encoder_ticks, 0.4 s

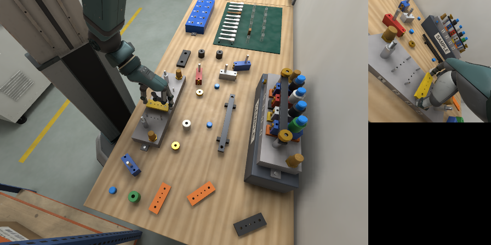R joints -12 80 131 -68 -19, 360 65 57, 8 -18 -98, 90 44 -1, 50, tips 15 3 124, 15 93 125, 6 43 71. Torso joints 884. Base. Camera 679 -115 524, -37 34 -86, 73 68 -5
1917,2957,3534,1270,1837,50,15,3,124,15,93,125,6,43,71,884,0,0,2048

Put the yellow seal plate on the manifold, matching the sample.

1917,2984,3509,1268,1837,35,15,6,125,15,90,126,6,43,71,884,0,0,2048
